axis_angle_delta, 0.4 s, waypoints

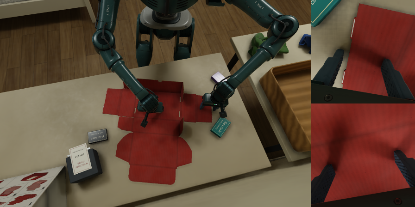R 506 -39 17, -22 0 -97, 0 -100 0, 95. L 468 258 15, 0 -6 -100, 0 -100 6, 60. Base. Camera 832 0 896, -38 -2 -92, -8 100 1

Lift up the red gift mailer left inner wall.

right position: -0.3 0.0 -1.5; rotation: -0.24 0.97 0.04 0.6; gripper: 9.5
left position: 0.2 -1.3 0.4; rotation: -0.90 0.44 0.07 0.4; gripper: 6.0
base: 0.0 0.0 0.0
